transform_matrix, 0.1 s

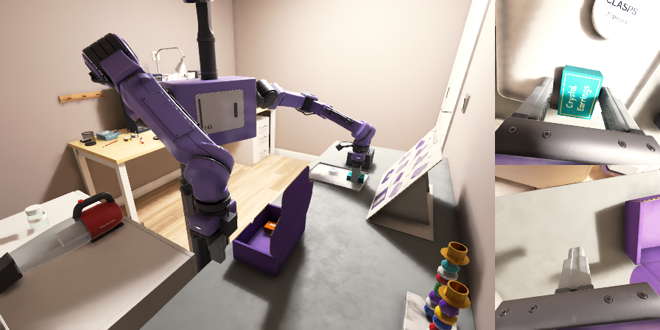R 564 -269 139, -1 0 -100, -40 92 1, 0. L 393 522 21, 1 -2 -100, -43 90 -2, 71. Base. Camera 945 -444 535, -76 51 -41, 57 82 -2
right matrix: -0.915 -0.403 -0.009 0.564 -0.403 0.915 0.005 -0.269 0.006 0.008 -1.000 0.139; gripper: 0.000
left matrix: -0.902 -0.431 0.010 0.393 -0.431 0.902 -0.016 0.522 -0.002 -0.018 -1.000 0.021; gripper: 0.071
base: 0.000 0.000 0.000

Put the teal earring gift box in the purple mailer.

right matrix: -0.915 -0.403 -0.009 0.565 -0.403 0.915 0.005 -0.269 0.006 0.008 -1.000 0.139
left matrix: -0.902 -0.431 0.011 0.393 -0.431 0.902 -0.016 0.522 -0.003 -0.019 -1.000 0.021; gripper: 0.038
